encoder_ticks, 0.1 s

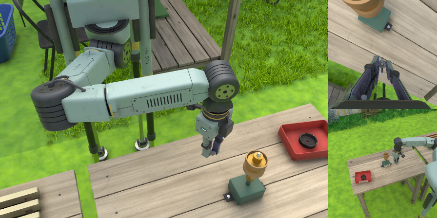R joints 32 105 -77 113 -72 96 -128, 613 197 119, 0 1 -100, 52 -85 0, 16. Torso joints 618. Base. Camera 1067 -59 808, -66 19 -72, 27 96 0
2413,3238,1175,3331,1234,3139,588,16,618,0,0,2048

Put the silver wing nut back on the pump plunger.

2390,3306,1217,3248,1304,3185,635,9,618,0,0,2048
